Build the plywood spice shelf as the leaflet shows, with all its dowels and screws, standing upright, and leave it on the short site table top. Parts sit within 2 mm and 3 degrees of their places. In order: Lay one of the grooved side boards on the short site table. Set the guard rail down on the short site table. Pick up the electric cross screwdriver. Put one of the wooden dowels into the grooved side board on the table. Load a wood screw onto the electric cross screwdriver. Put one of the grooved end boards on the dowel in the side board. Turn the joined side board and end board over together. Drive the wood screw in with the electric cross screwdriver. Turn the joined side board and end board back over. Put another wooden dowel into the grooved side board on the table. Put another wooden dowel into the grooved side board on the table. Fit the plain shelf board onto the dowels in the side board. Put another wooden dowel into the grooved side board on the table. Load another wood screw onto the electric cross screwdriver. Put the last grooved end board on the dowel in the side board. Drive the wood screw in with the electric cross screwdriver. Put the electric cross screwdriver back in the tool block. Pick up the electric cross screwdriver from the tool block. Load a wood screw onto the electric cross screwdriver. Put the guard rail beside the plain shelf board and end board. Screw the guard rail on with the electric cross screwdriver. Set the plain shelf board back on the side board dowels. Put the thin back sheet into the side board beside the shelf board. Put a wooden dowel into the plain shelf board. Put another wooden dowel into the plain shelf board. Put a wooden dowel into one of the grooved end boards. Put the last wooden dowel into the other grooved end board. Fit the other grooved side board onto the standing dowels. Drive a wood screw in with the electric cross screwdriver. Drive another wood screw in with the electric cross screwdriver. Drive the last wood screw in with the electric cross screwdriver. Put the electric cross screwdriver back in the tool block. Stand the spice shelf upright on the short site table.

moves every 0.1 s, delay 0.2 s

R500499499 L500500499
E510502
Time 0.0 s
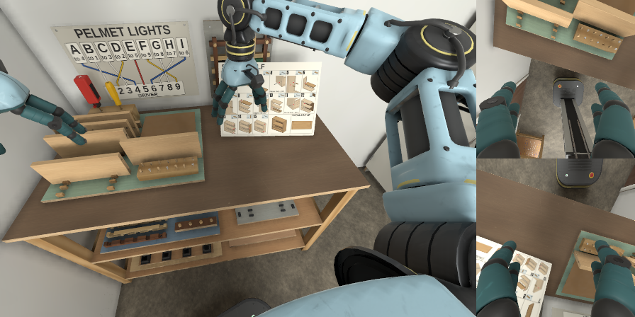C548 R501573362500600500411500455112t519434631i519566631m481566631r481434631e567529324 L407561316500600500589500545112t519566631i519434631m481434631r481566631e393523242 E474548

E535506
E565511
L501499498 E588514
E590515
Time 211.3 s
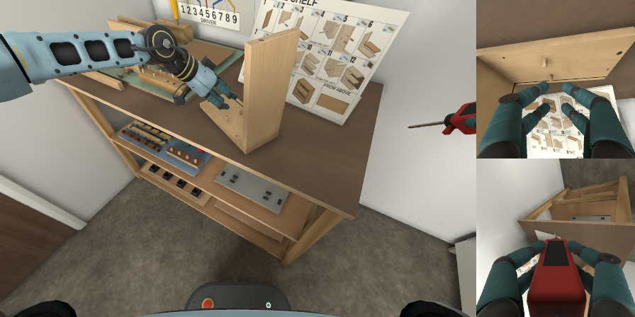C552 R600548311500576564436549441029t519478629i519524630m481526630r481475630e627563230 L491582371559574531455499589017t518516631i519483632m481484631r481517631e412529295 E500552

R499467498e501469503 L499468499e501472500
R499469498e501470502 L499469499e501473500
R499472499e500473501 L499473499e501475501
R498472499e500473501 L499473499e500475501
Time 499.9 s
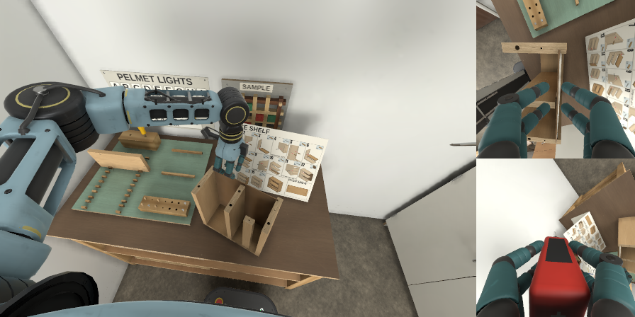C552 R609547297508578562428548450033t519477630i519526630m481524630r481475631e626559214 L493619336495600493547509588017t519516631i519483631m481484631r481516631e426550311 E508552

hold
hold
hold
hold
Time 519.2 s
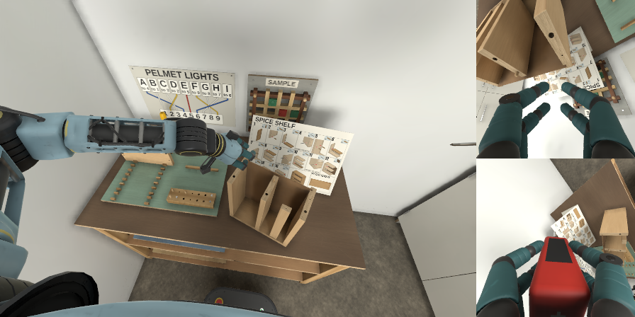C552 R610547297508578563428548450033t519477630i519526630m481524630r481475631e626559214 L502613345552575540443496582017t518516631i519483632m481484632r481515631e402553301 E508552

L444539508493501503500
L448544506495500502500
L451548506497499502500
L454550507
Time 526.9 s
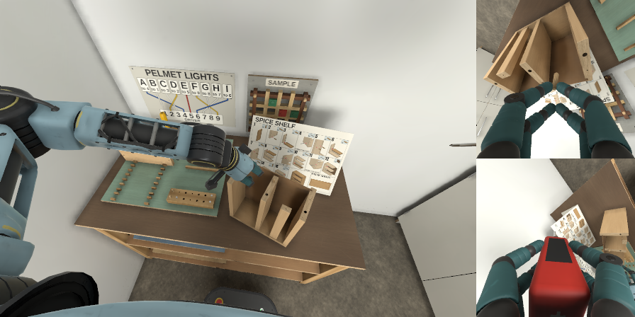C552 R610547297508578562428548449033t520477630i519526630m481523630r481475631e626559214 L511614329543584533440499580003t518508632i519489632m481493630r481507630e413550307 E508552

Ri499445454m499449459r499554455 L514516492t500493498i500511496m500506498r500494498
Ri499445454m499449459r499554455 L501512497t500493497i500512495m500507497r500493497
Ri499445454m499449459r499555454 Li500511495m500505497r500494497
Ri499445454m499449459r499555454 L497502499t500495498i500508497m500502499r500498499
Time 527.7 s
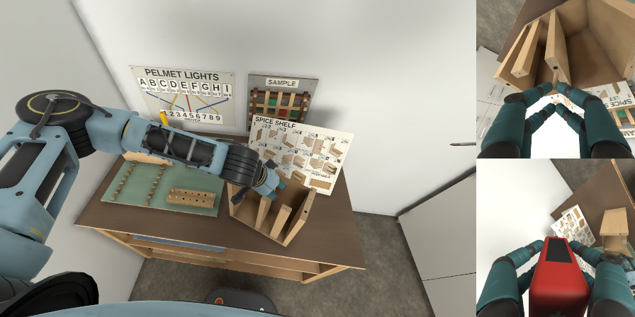C552 R609547297508578562428548449033t520477630i519526630m481523630r481475631e626559214 L525620323544584533441500580003t518508632i519488632m481493630r481507630e427555311 E508552

Ri499445454m499449459r499554455 L497501500497500498500
Ri499445454m499449459r499554455 L495506501493500495500
Ri499445454m499449459r499555454 L495509502492500494500
Ri499445454m499449459r499555454 L496509501494500495500
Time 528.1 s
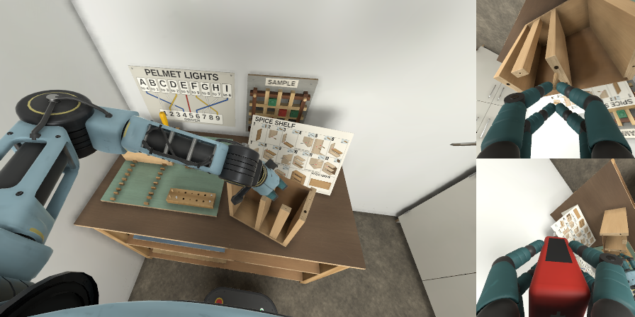C552 R609547297508578562428548449033t520477630i519526630m481523630r481475631e625559214 L524620323544584533441500580004t518508631i519488632m481493630r481507630e426555311 E508552

Ri499445454m499449459r499555454 L498506499
Ri499445454m499449459r499554454
Ri499445454m499449459r499554454
Ri499445454m499449459r499554454
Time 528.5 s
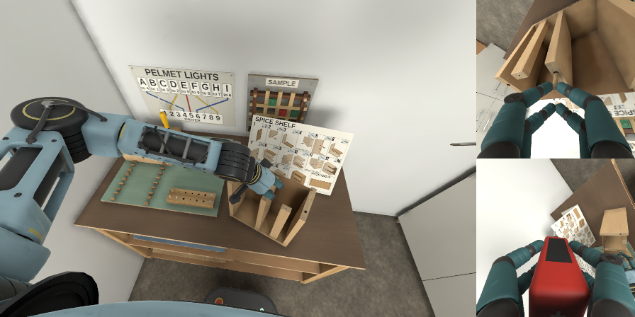C552 R609547297508578562428548449033t520477630i519526630m481523630r481475631e626559214 L524623324549583526441510580004t518508631i519489632m481493630r481507630e423557310 E508552

Ri499445454m499449459r499554455
hold
hold
L498501499
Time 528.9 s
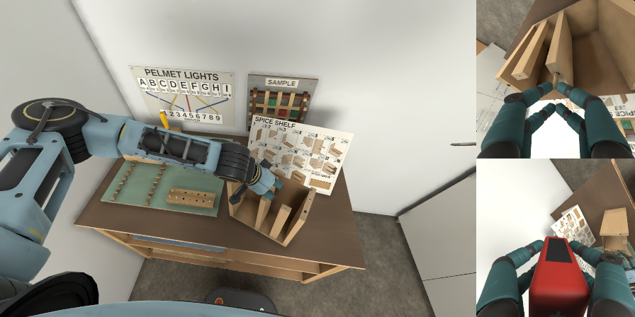C552 R610547297508578562428548450033t520477630i519526630m481523630r481475631e625559214 L524623324549583526441510580004t518508631i519488632m481493630r481507630e423558310 E508552

hold
L499501499
L499501499
hold
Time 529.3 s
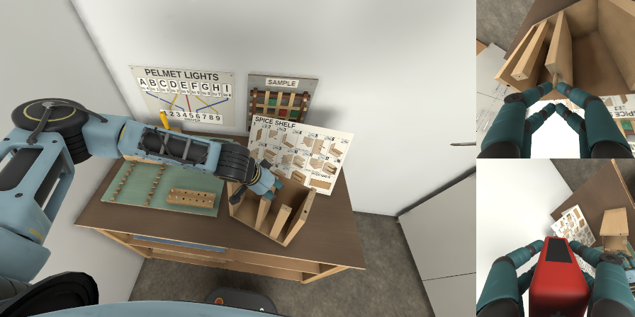C552 R610547297508578562428548449033t520477630i519526630m481523630r481475631e626559214 L524624324549583526441510580004t518508631i519489632m481493630r481507630e423558310 E508552

hold
L499500499t500494498i500509497m500504498r500496498
Li500510496m500505498r500495498
Lt500495498i500508497m500504498r500496498
Lt500498499i500503499m500501499r500499499
Lt500501500i500499500m500499500r500501500
Lt500503500i500496500m500496500r500504500
Lt500505500i500495500m500495500r500505500
Lt500509499i500493499m500492500r500508500
Lt500506500i500497500m500493501r500507501
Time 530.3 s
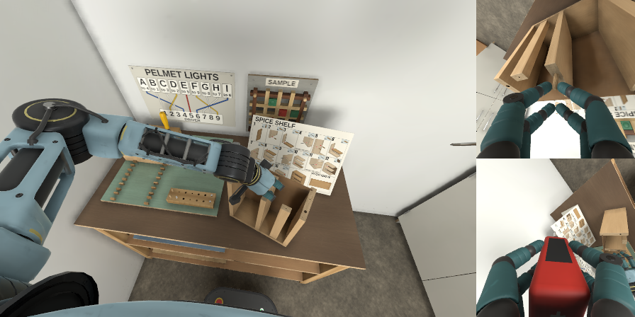C552 R610547297508578562428548449033t520477630i519526630m481523630r481475631e626559214 L524624324549583526441510580008t518510632i519486632m481491630r481509630e423558310 E508552

Lt500503500
L498498499i500501500
L498490499
L498482499501501499500
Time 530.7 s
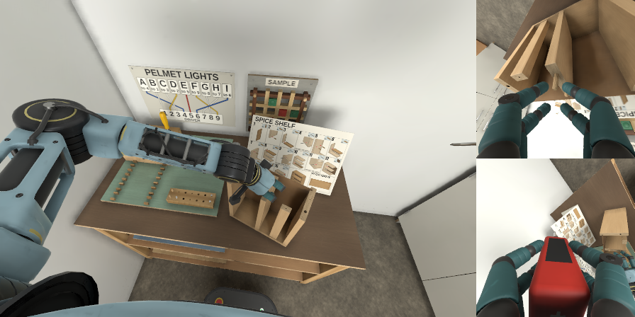C552 R609547297508578562428548449033t520477630i519526630m481523630r481475631e625559214 L524624324549583526441510580018t518517631i519482632m481484631r481516631e423558310 E508552

L497483500504502496500
L496489500508503492500
L494496501513505486500
L492498501518507481500
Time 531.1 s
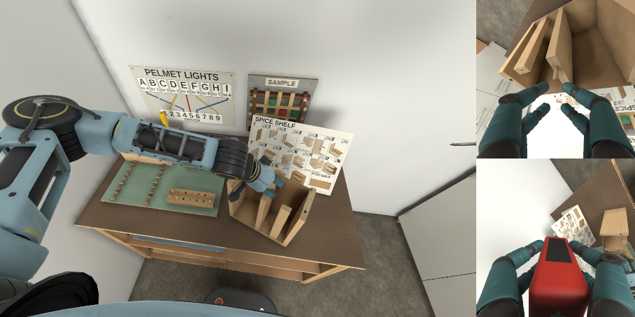C552 R610547297508578562428548449033t520477630i519526630m481523630r481475631e625559214 L524620324550582526442510581018t518517631i519483632m481484631r481516631e421556310 E508552

L490499502521508478500
L490500501521508478500
L492503500515506484500
L495506498
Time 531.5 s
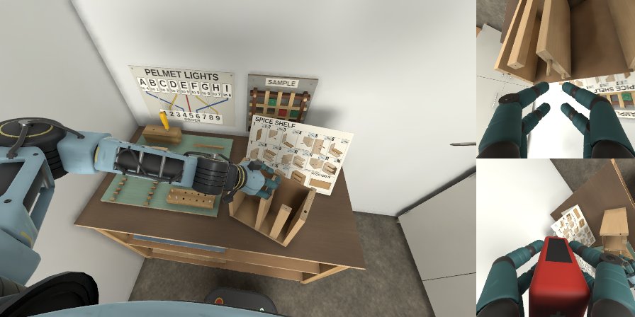C552 R609547297508578562428548449033t520477630i519526630m481523630r481475631e626559214 L522618325569562537450503587018t518517631i519483632m481484631r481516631e411563305 E508552

L498509499
L500510499
L500511499
L499511499
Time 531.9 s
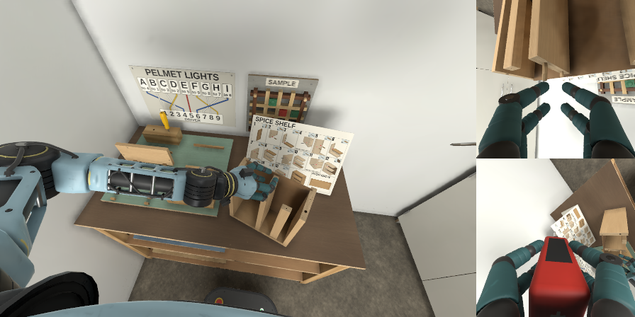C552 R610547297508578562428548449033t520477630i519526630m481523630r481475631e626559214 L521620326577550540454500589018t518517631i519483631m481484631r481516631e405571299 E508552

L499513500i500499500
L499514500
L499515501
L498517501i500496502
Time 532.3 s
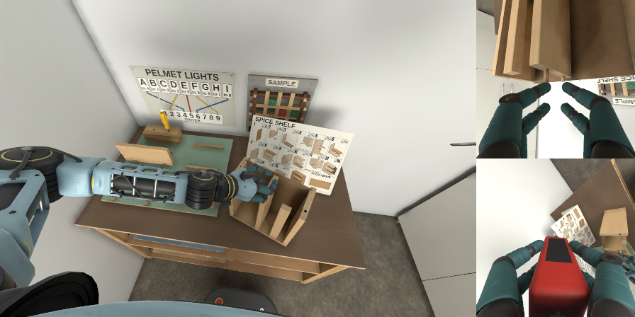C552 R610547297508578563428548450033t520477630i519526630m481523630r481475631e626559214 L522623326577550540454500589015t518517631i519486630m481484631r481516631e406574299 E508552

L498517502i500495503
L497517502i500493504
L497515502500499501500i500492504
L497514503i500491505
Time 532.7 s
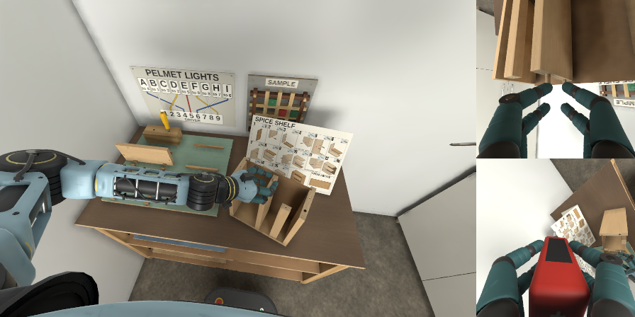C552 R610547297508578563428548450033t520477630i519526630m481523630r481475631e626559215 L522624326577549539454500589012t518517631i519488628m481484631r481516631e406575299 E508552

Li500490505
Li500489506
Li500488506
Li500487506
Li500486505
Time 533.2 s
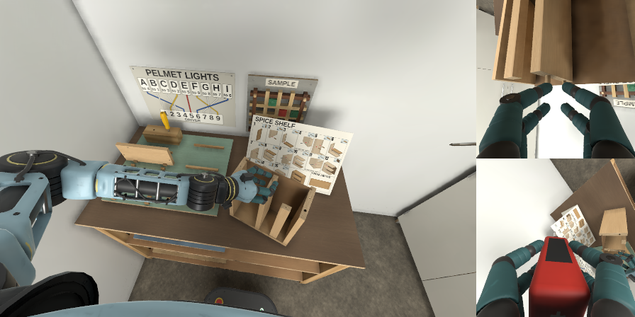C552 R610547297508578563428548450033t520477630i519526630m481523630r481475631e626559215 L522625326578549540454501589013t518517631i519488629m481484631r481516631e406576299 E508552

L498513503i500486505
L497508504501499502500i500485505
L496501504t500499500e500494503
L493487501501499501500e494486502
L487473495500500499500e485480497
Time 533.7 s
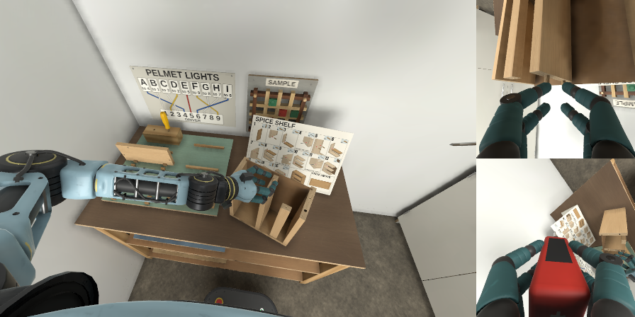C552 R610547297508578563428548450033t520477630i519526630m481523630r481475631e626559215 L522625326577549540454501589015t518517631i519486631m481484631r481516631e406575299 E508552

L475465484499502494500i500493501
L460468475498503491500i500506498
L448484477497503490500i500510497
L442501488496501492500i500510497
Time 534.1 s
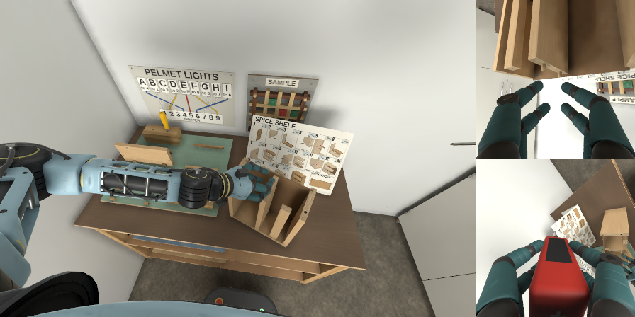C552 R610547297508578562428547449033t520477630i519526630m481523630r481475631e625559213 L517618324578549539454502589027t518516631i519473635m481484631r481516631e400570295 E508552

L443519503495500496500
L447531514495498500500
L452539521496497503500
L456543522496497505500i500501499
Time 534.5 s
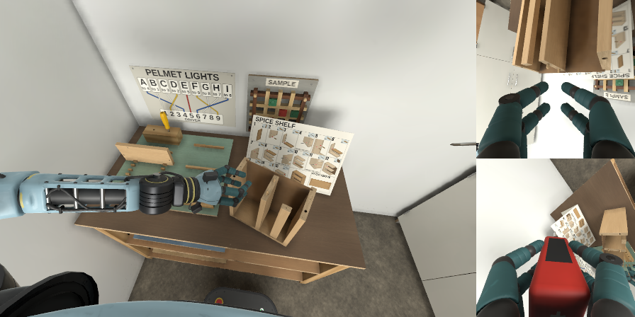C552 R610546297508578563428548450033t520477630i519526630m481523630r481475631e626559214 L500616320583543536456510589017t518516631i519482632m481484631r481516631e386565281 E508552

L457545522496497507500
L457544521496497508500
L456543521496497509500
L455542521496497510500
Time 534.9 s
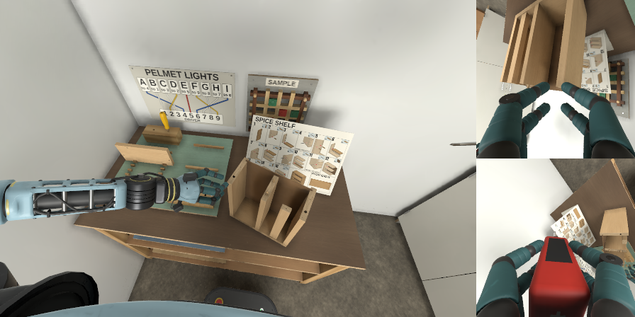C552 R610547297508578562428548449033t520477630i519526630m481523630r481475631e626559214 L486628326580548536453512587016t518516631i519484631m481484631r481516631e382564275 E508552

L453541521496496511500
L452540520496496512500
L451538519496497513500
L450537519496497513500
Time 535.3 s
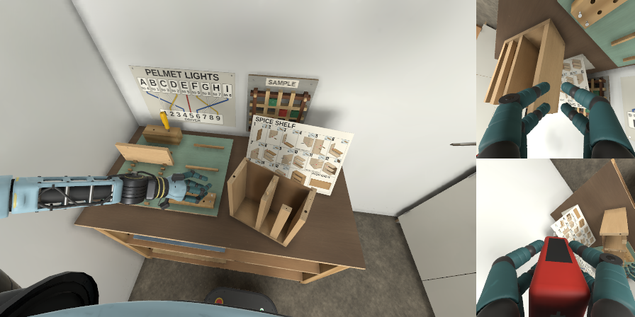C552 R610547297508578562428548450033t520477630i519526630m481523630r481475631e626559214 L471643333574557536449511585015t518516631i519484631m481484631r481516631e383563278 E508552

L450536519496497514500
L450536519496497514500
L449536519496497514500
L450536518496497514500
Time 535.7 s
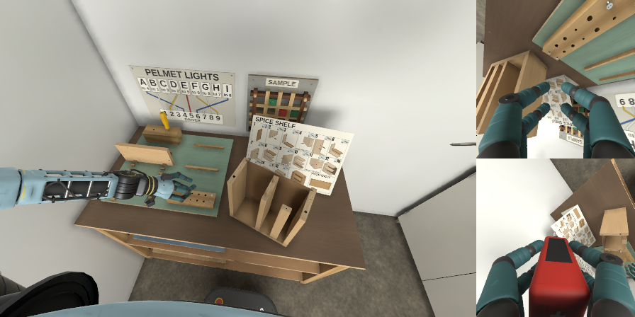C552 R610547297508578562428548449033t520477630i519526630m481523630r481475631e626559214 L451658341562570535444507583015t518516631i519484631m481484631r481516631e386562282 E508552

L455537516497497513500
L462536513497497511500
L476531508
L488524503
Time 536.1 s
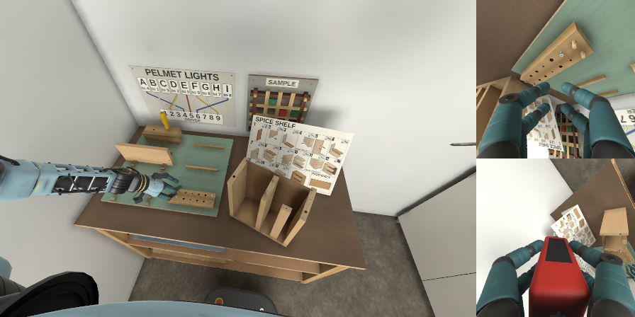C552 R610547297508578562428548449033t520477630i519526630m481523630r481475631e626559214 L434671348549580534441502581015t518516631i519484631m481484631r481516631e391564288 E508552

L497515500
hold
hold
L499500498
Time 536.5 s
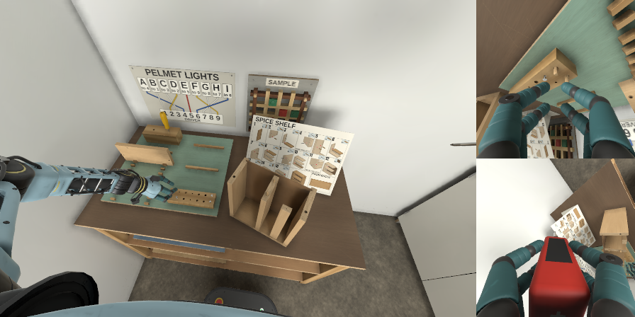C552 R610547297508578562428548449033t520477630i519526630m481523630r481475631e626559213 L428680350544584533440501580015t518516631i519484631m481484631r481516631e395571290 E508552

hold
L499501499
L499505499500500501500
L498511499
L499514499
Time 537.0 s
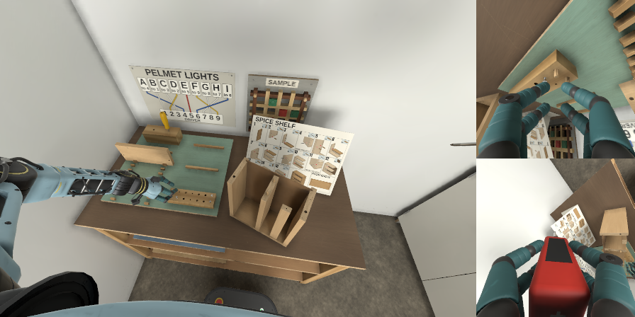C552 R610547297508578562428548449033t520477630i519526630m481523630r481475631e626559214 L428681350544584533439500580015t518516631i519484631m481484631r481516631e395571290 E508552

L499515498
L499510498
hold
hold
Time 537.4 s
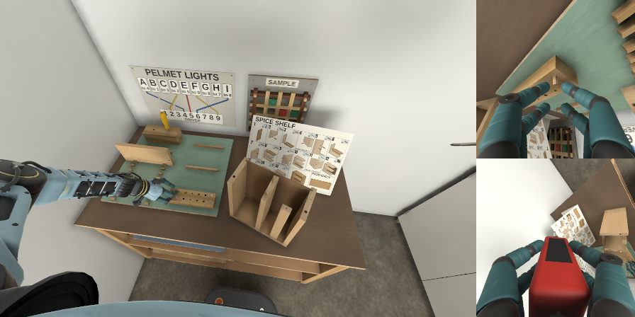C552 R610547297508578562428548449033t520477630i519526630m481523630r481475631e626559214 L427685350543584533440500580015t518516631i519484631m481484631r481516631e397575290 E508552

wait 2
Lt500501500
L501500500
hold
Lt501501500
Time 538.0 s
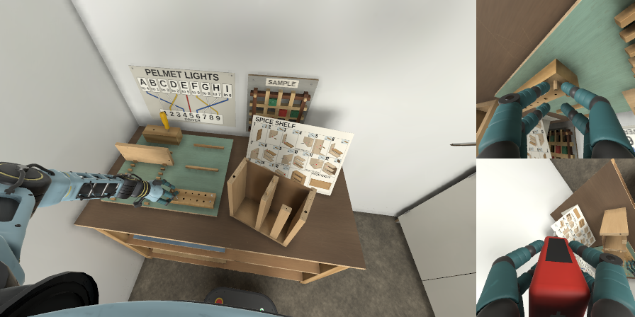C552 R610547297508578562428548449033t520477630i519526630m481523630r481475631e626559214 L427687350543584533439500580016t518516631i519484631m481484631r481516631e398576290 E508552

L500500499
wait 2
Lt500495500i500504500m500505500r500495500
hold
L499500499t500495500i500504500m500505500r500495500
L499500499500500500500t500495500i500504500m500505500r500495500
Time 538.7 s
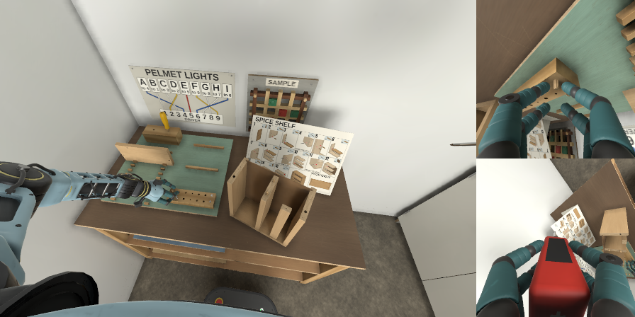C552 R610547297508578562428548449033t520477630i519526630m481523630r481475631e626559214 L428687350543584533439500580015t519516631i519485631m481484631r481516631e398576290 E508552

Lt500495500i500504500m500505500r500495500
Lt500495500i500504500m500505500r500495500
Lt500500499i500499500m500505500r500495500
Lt500497499i500504499m500503499r500497499
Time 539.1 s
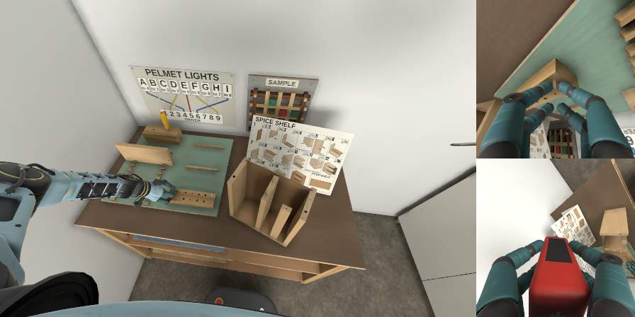C552 R610547297508578562428548449033t520477630i519526630m481523630r481475631e626559214 L427687350543584533439499580006t519511631i519489631m481491631r481509631e398576290 E508552

Lt500494497i500509496m500507496r500493496
Lt500492497i500511495m500508495r500491495
Lm500508496
Lt500495498i500508497m500505498r500495498
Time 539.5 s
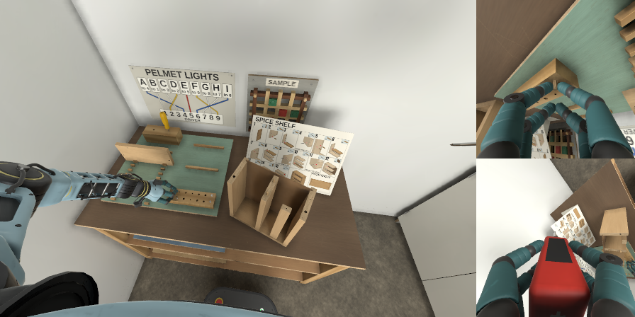C552 R610547297508578562428548449033t520477630i519526630m481523630r481475631e626559214 L427687350543584533439500580005t519510631i519489631m481493631r481507631e398576291 E508552

Lt500496499i500505499m500503499r500497499
hold
Li500506498
hold
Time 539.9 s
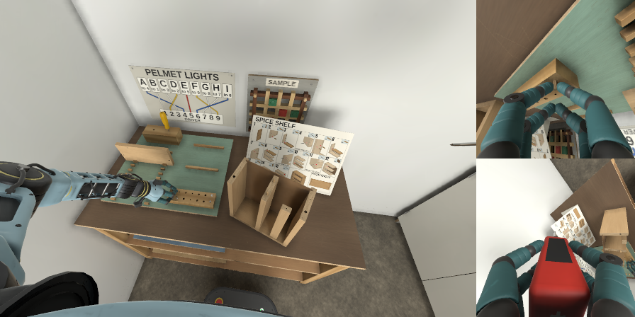C552 R610547297508578562428548449033t520477630i519526630m481523630r481475631e626559214 L427687350543584533439500580003t518509631i519489631m481494630r481506631e398576291 E508552

hold
L500497499t500494497i500509496m500506497r500494497
L500493499m500507497r500493497
L499486499t500495498m500506497r500494497
L500480499t500497499i500506498m500503499r500497499
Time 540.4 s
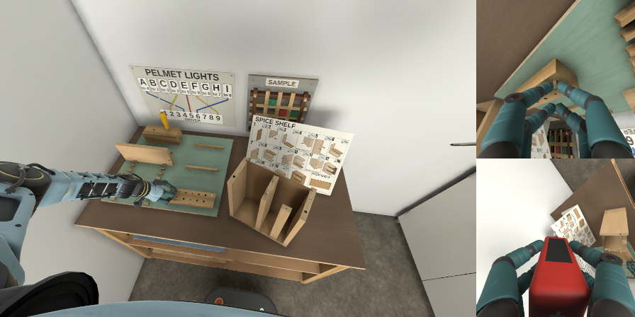C552 R610547297508578562428548449033t520477630i519526630m481523630r481475631e626559214 L427686350543584533439500580004t518509631i519489631m481493630r481506631e398576291 E508552

L507470500502499499500
L516464502505499498500
L532463504509497496500i500507497m500504498r500496498
L546465506512496494500t500495499i500508497m500505498r500495498
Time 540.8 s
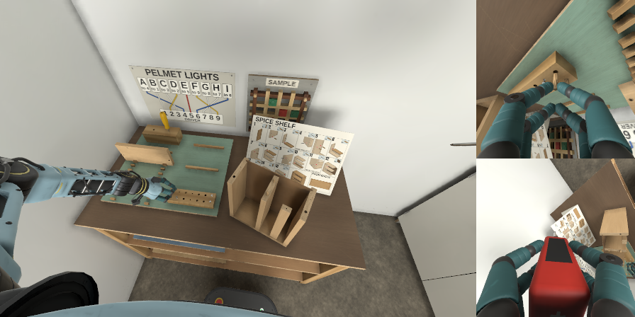C552 R610547297508578562428548449033t520477630i519526630m481523630r481475631e626559213 L428680350543584534439499579004t518509631i519489631m481493631r481506631e395570290 E508552

L555465507514495494500t500495498i500509496m500506497r500494497
L556463506513494495500t500494498i500510496m500507497r500493497
L552457503511493497500t500493497m500508496r500492496
L549453499507493499500i500511495e500489504
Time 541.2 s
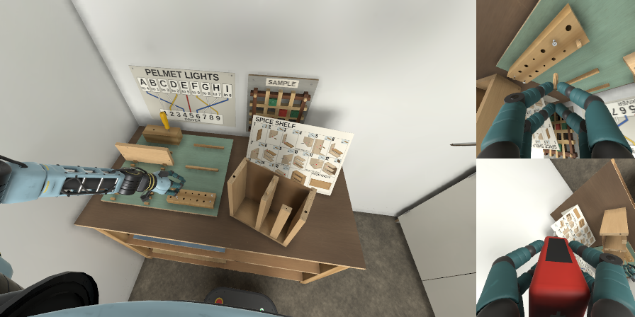C552 R610547297508578562428548449033t520477630i519526630m481523630r481475631e626559214 L439670352545578543436494577004t518509632i519489631m481493630r481506631e391566287 E508552

L546449495503493501500t500494497i500510496m500507497r500493497
L543448490500493502500
L541448485497495503500t500493497i500511495m500508496r500492496
L541449481495496504500e509476514
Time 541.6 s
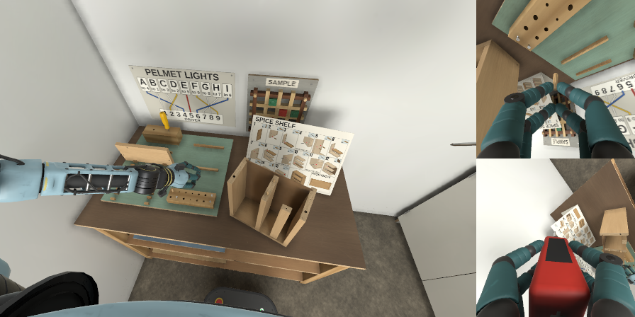C552 R610547297508578562428548449033t520477630i519526630m481523630r481475631e626559214 L459652353541571557429486569003t518509631i519490631m481494630r481506630e390563288 E508552

L541451478492499505500e515478517
Re500498500 L544453478491502504500e518477519
L547456479490505502500e523475521
L549459482489507499500e528475522
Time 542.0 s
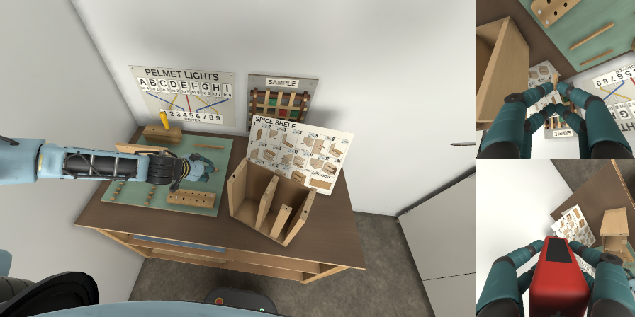C552 R610547297508578562428548450033t520477630i519526630m481523630r481475631e626559214 L474635348535576555426486566003t518509631i519490631m481494630r481506630e393555292 E508552

L550465484489509498500e529476521
L547473487490509497500e529480519
L533490491493507497500
L517503495
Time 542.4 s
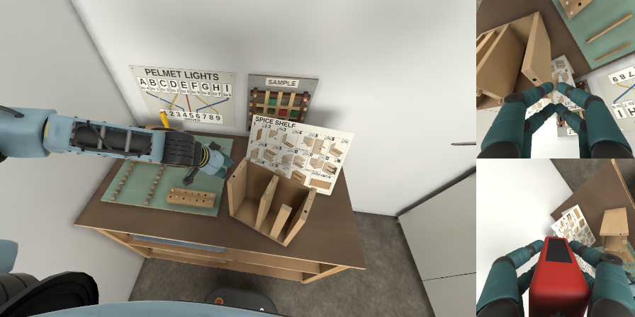C552 R610547297508578562428548450033t520477630i519526630m481523630r481475631e626559214 L490620341537582543431494572003t518509631i519490631m481494630r481506630e401546300 E508552

L504508498t500494498i500510496m500507497r500493497
Lt500496499i500507498m500504499r500496499
Lt500497499i500506498m500503499r500497499
hold
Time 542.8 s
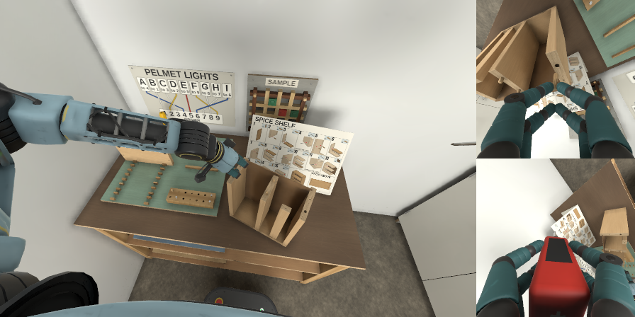C552 R610547297508578562428548449033t520477630i519526630m481523630r481475631e625559213 L499619339541584535435500576003t518509631i519490631m481494630r481506630e407544303 E508552

hold
L497505499500500498500
L494509498500500496500
L493511498500500496500
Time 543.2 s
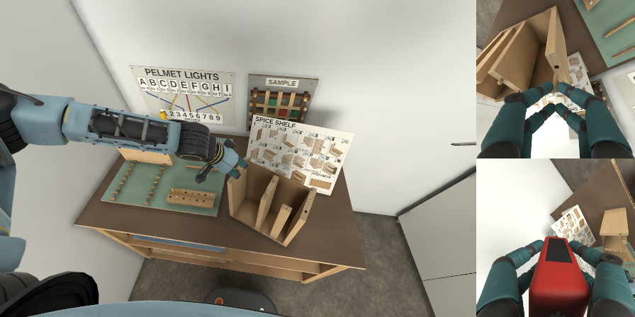C552 R610546297508578562428548449033t520477630i519526630m481523630r481475631e626559214 L499619339542584535435500576004t518509631i519489631m481493630r481506631e407545303 E508552

L495509498
hold
hold
hold
